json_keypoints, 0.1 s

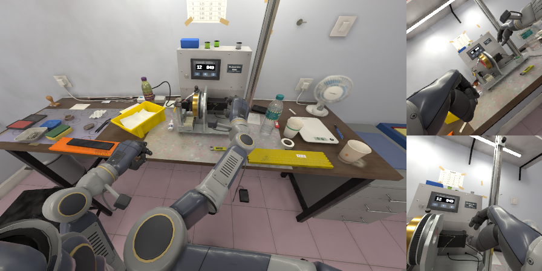R 637 -46 962, 84 28 -47, 55 -35 76, 20, tips 15 29 124, 24 64 126, 7 65 125, -10 40 66, -21 39 60. L 410 237 886, 64 -18 -74, -72 19 -67, 0, tips 21 -44 80, 18 -48 125, 6 -44 75, -10 -40 66, -22 -39 60. Base. Head 6 43. Camera 115 9 1271, 73 7 -68, 10 -100 0
{"right": {"points": [536.2, -80.2, 1018.6, 625.6, -39.2, 947.1, 647.5, -53.4, 977.6], "thumb": [14.8, 29.2, 124.2], "index": [24.2, 64.1, 125.9], "middle": [6.5, 64.6, 125.1], "ring": [-9.7, 40.4, 65.6], "little": [-21.0, 38.8, 59.5]}, "left": {"points": [332.3, 257.6, 975.7, 402.5, 238.4, 879.7, 416.9, 234.6, 893.0], "thumb": [21.3, -44.2, 80.1], "index": [17.7, -47.6, 124.5], "middle": [5.9, -43.5, 74.5], "ring": [-9.9, -40.4, 66.4], "little": [-22.2, -38.6, 59.9]}, "base": [0.0, 0.0, 0.000], "head": [0.097, 0.749]}

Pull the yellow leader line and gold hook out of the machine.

{"right": {"points": [553.6, -75.2, 1020.1, 638.7, -30.7, 945.3, 661.8, -39.7, 977.2], "thumb": [14.6, 29.4, 124.2], "index": [24.9, 64.0, 126.6], "middle": [6.5, 64.8, 125.8], "ring": [-9.8, 40.4, 65.3], "little": [-20.8, 38.8, 59.5]}, "left": {"points": [332.3, 257.4, 975.7, 402.4, 238.3, 879.7, 416.8, 234.5, 893.1], "thumb": [21.4, -44.3, 80.4], "index": [17.3, -47.8, 124.2], "middle": [5.9, -43.5, 75.0], "ring": [-9.8, -40.4, 66.3], "little": [-22.0, -38.7, 60.1]}, "base": [-0.1, 0.1, 0.000]}
